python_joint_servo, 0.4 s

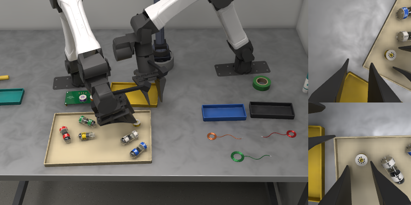R joints 19 3 125 50 72 103, 301 -119 47, -5 31 -95, 99 11 -2, 39. L joints 77 26 93 60 115 -91, 257 -45 65, 41 9 -91, 22 -98 0, 39. Camera 1167 -111 955, -71 5 -70, 9 100 -2
right.servo_j([0.328, 0.048, 2.173, 0.867, 1.254, 1.801])
right.gripper.move(0.039)
left.servo_j([1.335, 0.452, 1.627, 1.054, 2.001, -1.584])
left.gripper.move(0.039)

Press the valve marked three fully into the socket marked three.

right.servo_j([0.183, -0.073, 2.172, 0.941, 1.486, 1.674])
left.servo_j([1.335, 0.635, 1.377, 1.107, 2.006, -1.619])
left.gripper.move(0.038)
